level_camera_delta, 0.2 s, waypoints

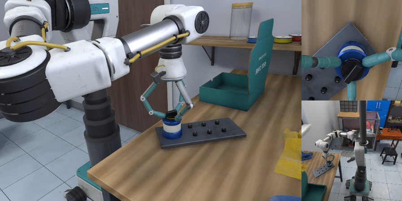R 45 327 578, 0 100 1, -47 -1 88, 37, tips 0 -25 168, 22 13 168, -22 12 168. Camera 379, -2 39 92, 100 6 0

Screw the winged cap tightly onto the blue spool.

R500499500500430499499t500500500i500500500m500500500
